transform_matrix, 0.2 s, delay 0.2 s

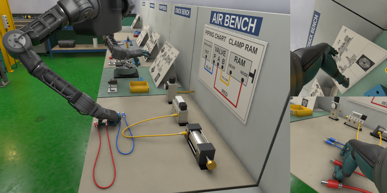R 219 -349 847, -18 25 -95, 81 59 0, 27, tips 16 18 106, 16 75 108, 6 43 74, -10 40 66. L 170 259 1023, 25 65 -71, -75 -34 -57, 96, tips 15 12 123, 21 -106 124, 4 -106 125, -13 -107 122. Base. Camera 710 -1111 1445, -32 84 -44, 93 36 1
right matrix: -0.560 0.808 -0.180 0.219 0.768 0.589 0.253 -0.349 0.310 0.003 -0.951 0.847; gripper: 0.027; thumb: 0.016 0.018 0.106; index: 0.016 0.075 0.108; middle: 0.006 0.043 0.074; ring: -0.010 0.040 0.066
left matrix: 0.613 -0.750 0.249 0.170 -0.677 -0.336 0.655 0.259 -0.408 -0.570 -0.714 1.023; gripper: 0.096; thumb: 0.015 0.012 0.123; index: 0.021 -0.106 0.124; middle: 0.004 -0.106 0.125; ring: -0.013 -0.107 0.122
base: 0.000 0.000 0.000

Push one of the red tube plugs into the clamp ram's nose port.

right matrix: -0.551 0.815 -0.177 0.213 0.774 0.579 0.254 -0.352 0.310 0.003 -0.951 0.847; gripper: 0.018; thumb: 0.017 0.022 0.106; index: 0.017 0.067 0.108
left matrix: 0.613 -0.750 0.249 0.171 -0.677 -0.336 0.655 0.260 -0.408 -0.570 -0.714 1.023
